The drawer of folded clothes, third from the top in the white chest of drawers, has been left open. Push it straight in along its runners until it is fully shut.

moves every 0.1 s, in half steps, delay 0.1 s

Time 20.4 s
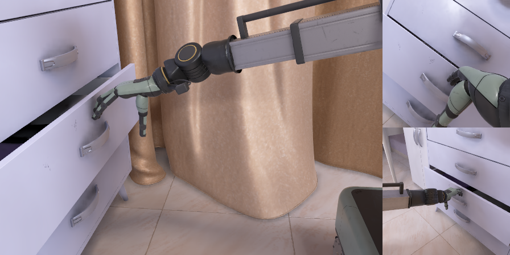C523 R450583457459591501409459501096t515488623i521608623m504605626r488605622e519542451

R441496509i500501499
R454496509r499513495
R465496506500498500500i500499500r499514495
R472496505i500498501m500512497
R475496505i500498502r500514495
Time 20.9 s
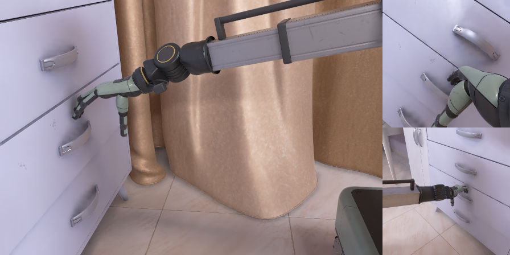C523 R441583458459591500409459501096t515488623i521608623m503606625r487605622e510542452

R477496505r500515495
hold
Rm500514497
Ri500501500m500516497r499519493
Rm500517496r499520493
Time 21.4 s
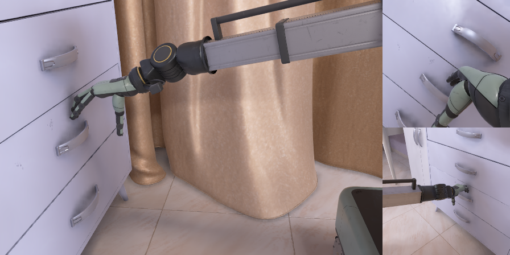C523 R440582459458591501409458502096t515488623i521605625m504603626r488603623e509542453

Rr499521492
R492500502m500518496
R512500499r499522491
R539498496m500519495r499522491
R574496490r499520491
R603496486m500507497r499512494
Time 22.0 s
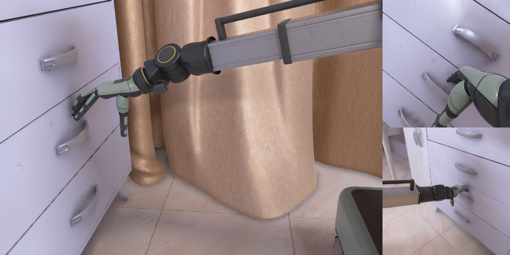C523 R448582457459591500409459501096t515488623i521605625m504621621r487624614e514542452

R619498483m500490503r500491504
R618498484m500486504r501485507
R601498486m500488503r501485506
R578498490
R545498493
